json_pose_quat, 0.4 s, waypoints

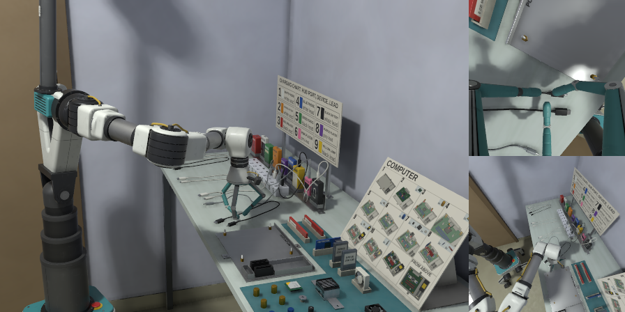R 452 -464 9, 0 0 -100, -93 36 0, 23, tips 0 -18 167, 16 9 168, -15 9 167. Base. Camera -585 -1799 796, 58 76 -31, 80 -60 1
{"arm": {"position": [0.452, -0.464, 0.009], "rotation": [0.000, -0.565, 0.825, -0.002], "gripper": 0.023, "thumb": [0.000, -0.018, 0.167], "index": [0.016, 0.009, 0.168], "middle": [-0.015, 0.009, 0.167]}, "base": [0.000, 0.000, 0.000]}

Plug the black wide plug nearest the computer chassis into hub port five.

{"arm": {"position": [0.454, -0.458, 0.010], "rotation": [0.001, -0.565, 0.825, -0.002], "gripper": 0.024, "middle": [-0.016, 0.009, 0.167]}, "base": [-0.002, -0.004, 0.000]}
